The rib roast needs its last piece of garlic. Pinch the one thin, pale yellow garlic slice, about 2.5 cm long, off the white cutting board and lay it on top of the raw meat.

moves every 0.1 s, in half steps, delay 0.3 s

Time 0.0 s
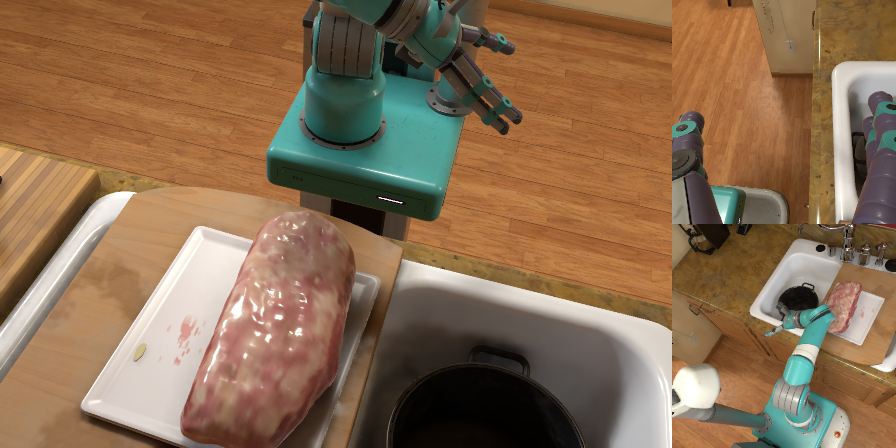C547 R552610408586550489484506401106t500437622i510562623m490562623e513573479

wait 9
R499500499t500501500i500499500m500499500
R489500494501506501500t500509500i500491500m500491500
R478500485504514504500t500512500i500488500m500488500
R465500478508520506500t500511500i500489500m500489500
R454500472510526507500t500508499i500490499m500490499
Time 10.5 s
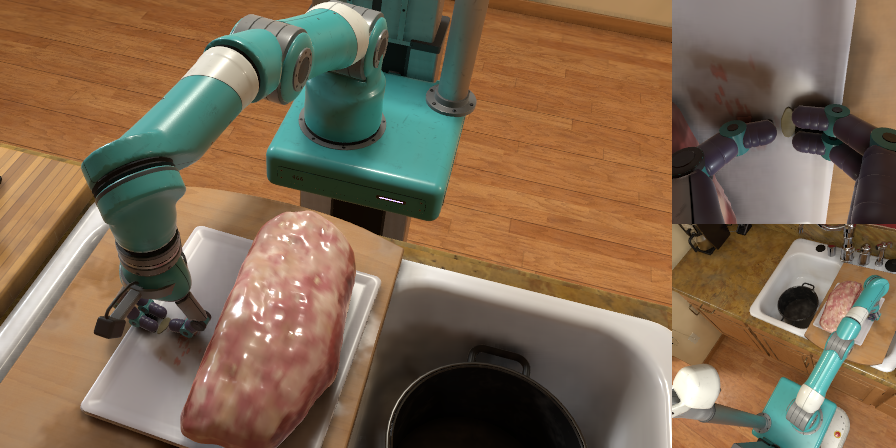C547 R461663363500600501406500534008t500489608i510511609m490511609e487615422

Rt500501499i500499499m500499499
Rt500502498i500498498m500498498
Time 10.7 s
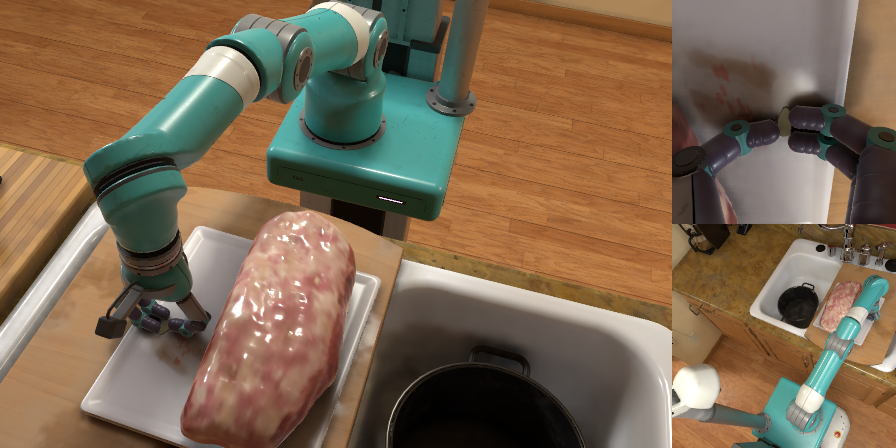C547 R462664362500600501406500534004t500490608i510509609m490508609e487615422

Rt500503498
R500498500i500497499m500497499
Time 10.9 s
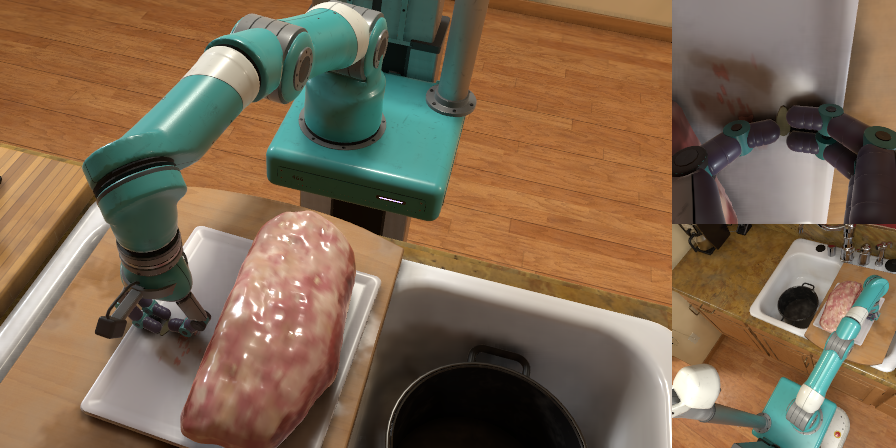C547 R462663363500600501406500534004t500490608i510508609m490508609e487615422

R500490500
R500482500497500503500
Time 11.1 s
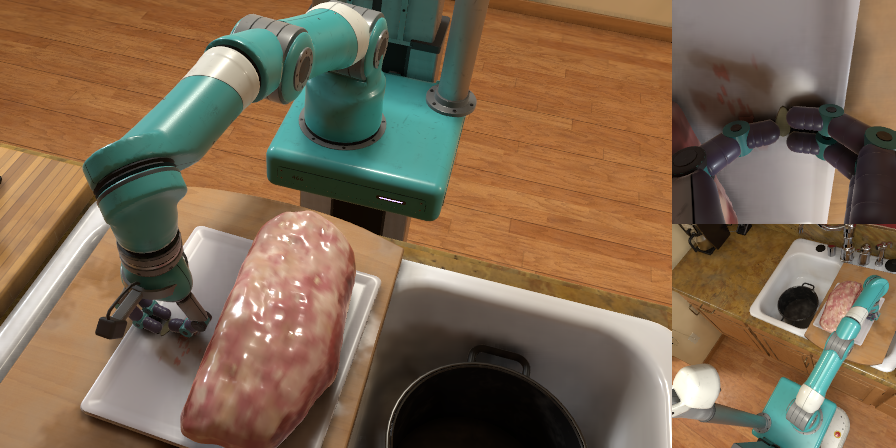C547 R462664362500600501406500534004t500490608i510508609m490508609e487615422

R501478504493498504500
R504470510489498505500
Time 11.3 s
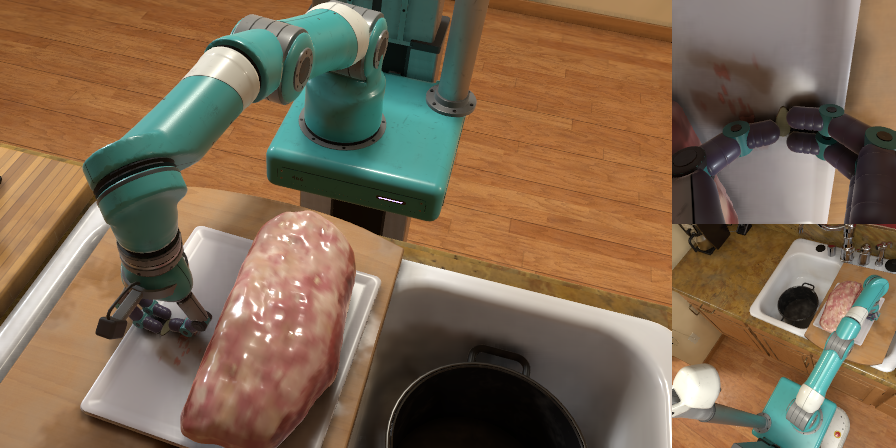C547 R462663362500600501406500534004t500490608i510508609m490508609e487615422

R507462513486500508500
R509446516483500511500
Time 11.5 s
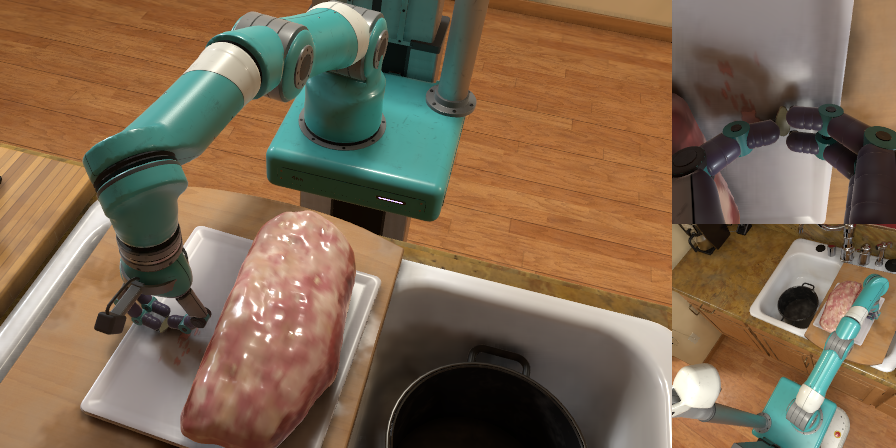C547 R462661362499600500406499534004t500490608i510508609m490507609e487614422

R515432519478498512500
R524418519474498516500
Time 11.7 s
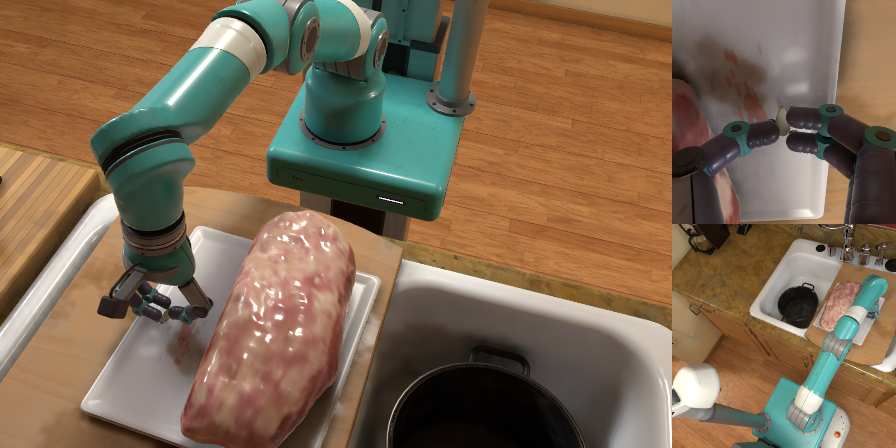C547 R462658364497600495406499534003t500490608i510508609m490507609e489608426

R533412518473498518500
R544426511477498514500
